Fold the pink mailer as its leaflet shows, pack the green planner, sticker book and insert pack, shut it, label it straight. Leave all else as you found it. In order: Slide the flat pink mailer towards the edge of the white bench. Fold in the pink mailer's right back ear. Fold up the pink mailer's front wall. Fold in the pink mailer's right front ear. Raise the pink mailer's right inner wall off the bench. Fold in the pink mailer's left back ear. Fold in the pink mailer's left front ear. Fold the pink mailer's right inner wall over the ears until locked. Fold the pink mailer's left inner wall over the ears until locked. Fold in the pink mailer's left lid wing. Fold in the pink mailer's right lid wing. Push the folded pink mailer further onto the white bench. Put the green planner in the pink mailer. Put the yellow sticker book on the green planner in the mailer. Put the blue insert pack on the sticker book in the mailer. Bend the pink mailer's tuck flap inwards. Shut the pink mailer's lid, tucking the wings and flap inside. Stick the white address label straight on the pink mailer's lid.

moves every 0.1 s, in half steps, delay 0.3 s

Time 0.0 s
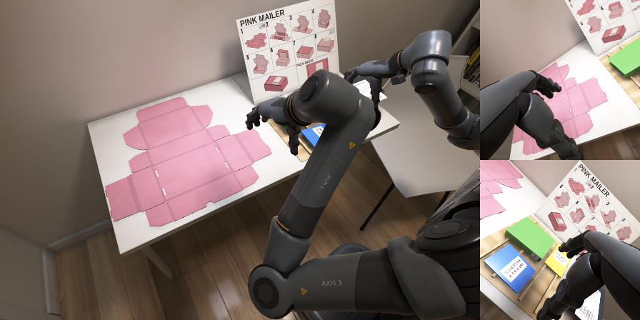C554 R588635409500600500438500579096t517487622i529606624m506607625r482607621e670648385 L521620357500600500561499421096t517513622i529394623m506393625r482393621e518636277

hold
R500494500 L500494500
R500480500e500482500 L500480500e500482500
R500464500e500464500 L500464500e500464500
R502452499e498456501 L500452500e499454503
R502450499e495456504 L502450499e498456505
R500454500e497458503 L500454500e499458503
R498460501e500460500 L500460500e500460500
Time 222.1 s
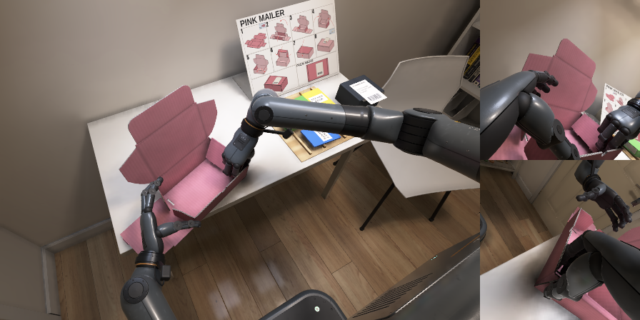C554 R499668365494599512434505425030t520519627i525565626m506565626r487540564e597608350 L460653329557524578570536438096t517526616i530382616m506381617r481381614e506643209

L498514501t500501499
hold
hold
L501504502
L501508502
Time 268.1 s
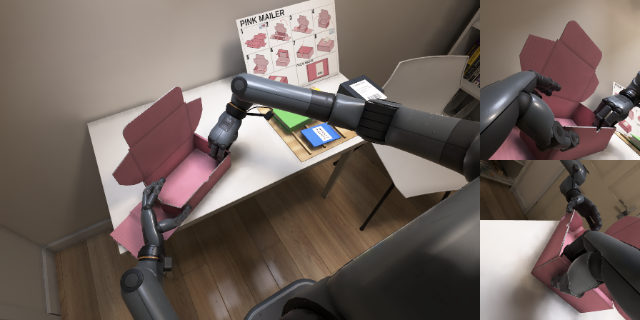C554 R485668379481598498445488417003t516537624i524557623m506557624r486544558e578608357 L456661334554524581572537441086t521492623i529392623m506388622r481386617e503642215

R498500501500500500500 L498500501500500500500t500499500
hold
R500502500 L501502502t500499500
hold
hold
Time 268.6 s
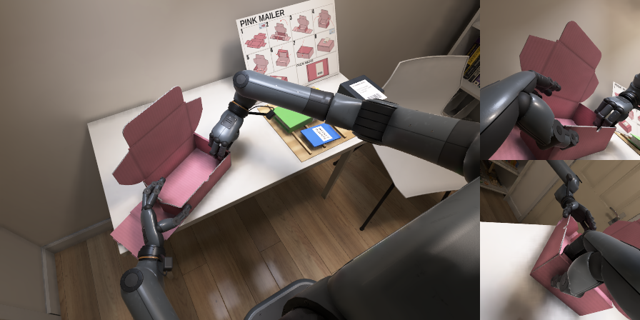C554 R485668380477597492447481418003t517537624i524557623m506557624r486544558e576608356 L456661334553525581571538441084t521490624i529392623m506388622r481387617e503642215

R501500497493500505500
R500498496491500508500
R500498496490500507500
R501498497490500507500
hold
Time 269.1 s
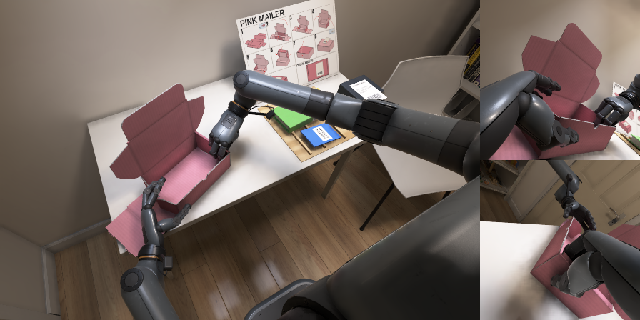C554 R485668380476597491447479418003t517537623i525558624m506557624r486544557e576608356 L456661334554524581572538441083t521489624i529392623m506388622r482389618e503642215

R500500500498500501500
R499502498507502495500
R497504497513504490500
R498506496517504488500
R498508496517504488500
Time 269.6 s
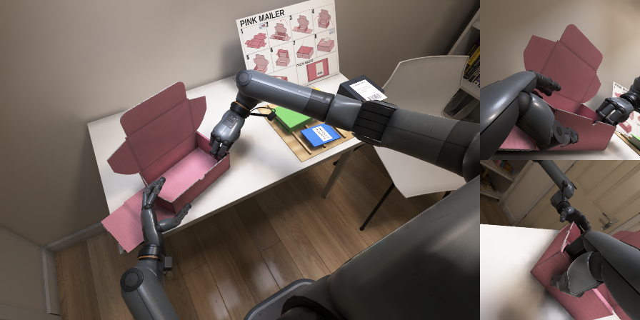C554 R485667379472595486448473419003t518538623i525559624m506557624r486544558e576609356 L456661334554524581572538441083t521489624i529392623m506388622r482389618e503642215

R499506498509502492500
hold
hold
R500504500499500498500
R499508498506502493500
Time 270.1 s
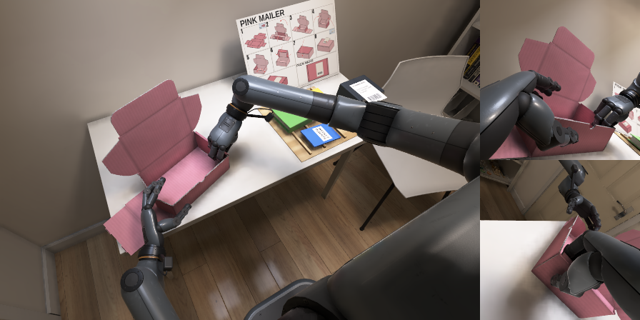C554 R485669379480598500444489418003t517538623i525559624m506557624r486543556e579610357 L456661334554524581572537441083t521489624i529392623m506388622r482389618e503642215

R498514496514504487500
R498520496518504486500
R499526498516502487500 L498502501
R500530500510502489500i499488496m500488494
R501534502
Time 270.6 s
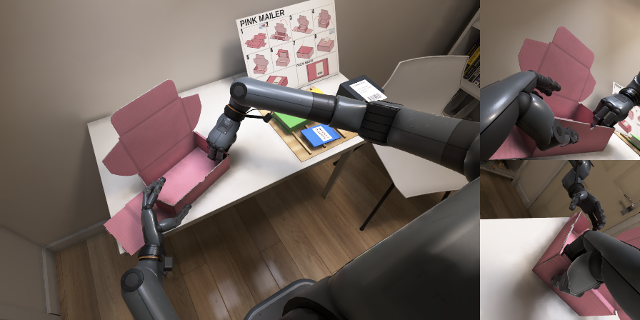C554 R485669379485599507442497418003t517538623i525558623m506557623r486543556e580609357 L456661334554524581572538441083t521489624i529392623m506388622r482389618e503642215

R503538503
R503540503
hold
R504542505
hold
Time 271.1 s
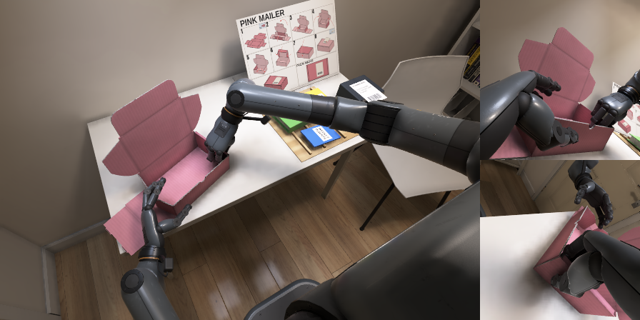C554 R485669378490598514441506419002t517538623i525558623m506556622r486543556e579609357 L457660334554524581572538441083t521489624i529392623m506388622r482389618e503642215

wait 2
Rt503527488i499489496m500491496
Rt503524490i499490497m500492497
Rt502522491i499491497m500493498
R503542503497500497500t502521492i499492498
Rt502520492m500494498
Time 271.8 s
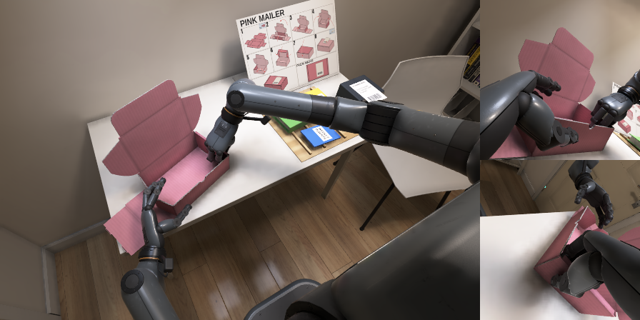C554 R485669378490598515442506419003t517538623i525558623m506557622r486543556e579609357 L457660334554524581572538441083t521489624i529392623m506388622r482389618e503642215

Rt502519493i499493498r500500501
Rt502519493
R504540505m500495498
Rt502518494i500494498
Rm500495499
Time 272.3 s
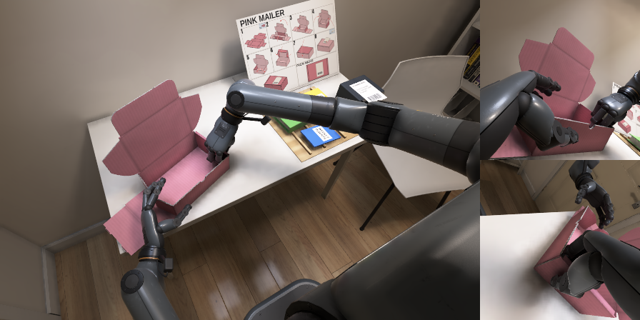C554 R484670378489598515442506419003t517537623i525558624m506556622r486543555e579609357 L457660334554524581572538441083t521489624i529392623m506388622r482389618e503642215

hold
R504542505
R504546505
hold
hold
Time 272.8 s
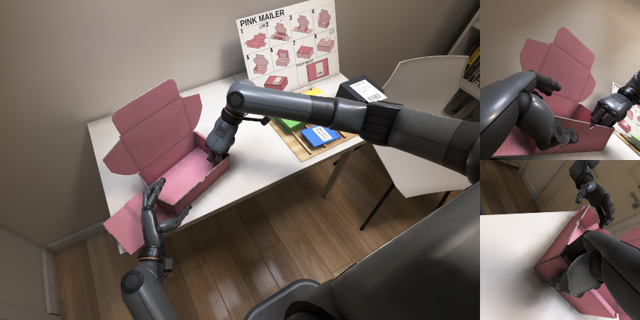C554 R484670378489598515442506419004t517536624i524558624m506556623r486543555e579609357 L457660334554524581572538441083t521489624i529392623m506388622r482389618e503642215

hold
hold
hold
R504534505t503526489i499491496m500492496r500500503 L488486492
R504522505496500495500t504532485i499488495m500490495 L479466476
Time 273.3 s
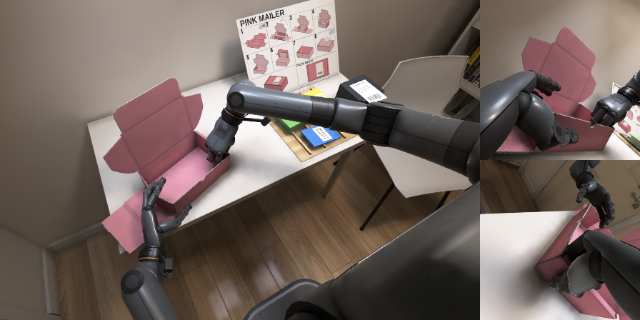C554 R484670379489598515442506419004t517536624i524558624m506556623r486543554e579609357 L457660333554524581572538441083t521489624i529392623m506388622r482389618e503642215

R503512503t504532485i499487495m500489495 L472448462498502501500
R503502503t504532485 L469438454500504504500
R503502503499502498500m500488494r500500502 L467450460500506515500
L470470472500512524500
R503502501 L469482479500514530500
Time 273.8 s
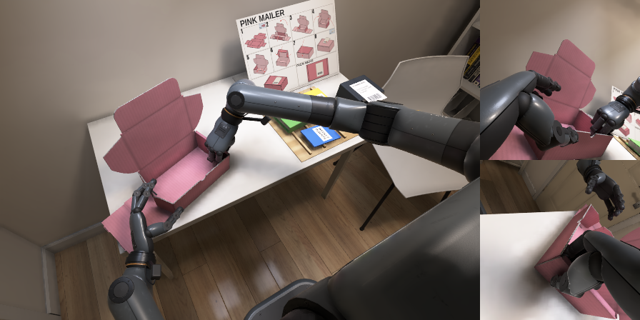C554 R485670379489598515442506419003t517537623i525558624m506556623r486543555e580609357 L452652327554525580571538440083t521489624i529392623m506388622r482389618e501640210

R504502498497502499500 L468488481499516533500
R507502495497504499500 L470488482499516533500
R511502491497508499500 L472490482499516533500
R514502487497510499500 L472490482499516533500
R518502486499510498500 L470490480499516533500
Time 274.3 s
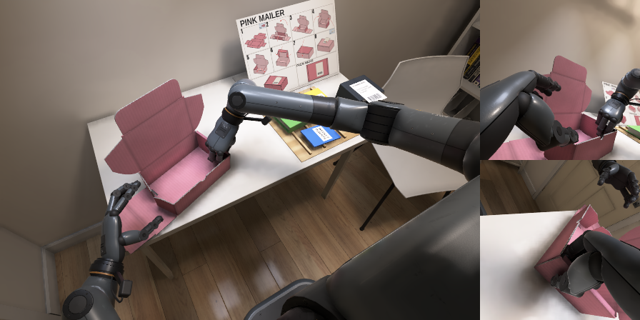C554 R485670379490598515441506419003t517537624i525558624m506556623r486543555e581610357 L444645319555540574552553433083t521489624i529392623m506388622r482389618e493637207

R519500483499512498500 L470488482499516533500
R520500480498514501500 L472488482499516533500
R522500480498516501500 L472490480499516533500
R522500480499516498500 L474492481499516533500
R521500478499516498500 L482496484499516533500
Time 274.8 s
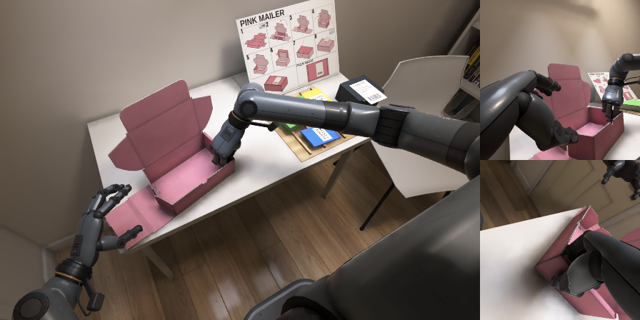C554 R489670375492598516434507426003t517538624i525559624m506556623r486543555e589613358 L436642314550557565522565427083t521489624i529392623m506388622r482389618e483635209

R520500476500514500500 L491502489499516533500e476484495
R521500478500514500500 L498508490499514533500
R519500479498514501500 L502512490497516534500
R516500482498514501500 L505514491497516534500
R513500484500512500500 L505514491499516533500
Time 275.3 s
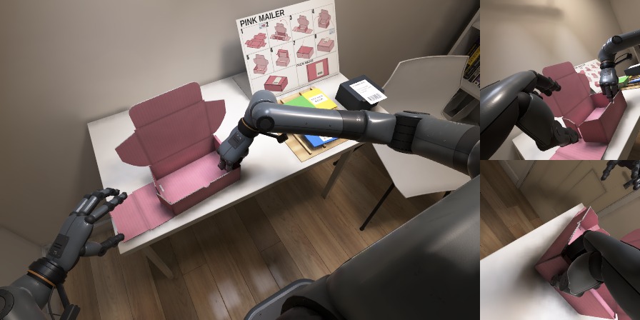C554 R495670368494598517424507436003t517538624i525559624m506556623r486543555e599616356 L430642309539571558490566426083t521489624i529392623m506388622r482389618e475631210

R511500486499510498500 L505514491499516533500
R510498487500506500500e515500500 L505512491499516533500
R508500492500504500500 L504514489499514533500
R505500496498504501500 L505514491499514533500
L505514491499516533500
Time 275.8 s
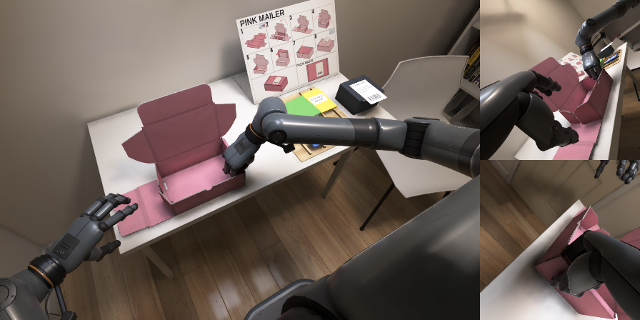C554 R499670364497598518417507445003t517538624i525559624m506556623r486543555e606619354 L431646307523582552459557429083t521489624i529392623m506388622r482389618e472629209

R500500500500500500500 L505514491498516531500
R500500500 L503512492499512527500
L502508495500510520500
hold
L500500500499502503500
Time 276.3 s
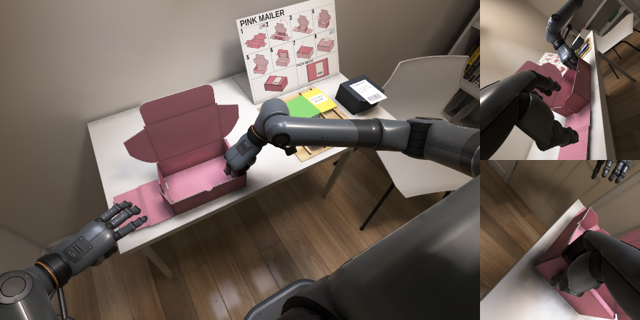C554 R500670363497598518416507446003t517538624i525559624m506556623r486543556e607619354 L431650304504587550434540436083t521489624i529392623m506388622r482389618e472627206

L500500500
hold
hold
hold
hold
R501498497
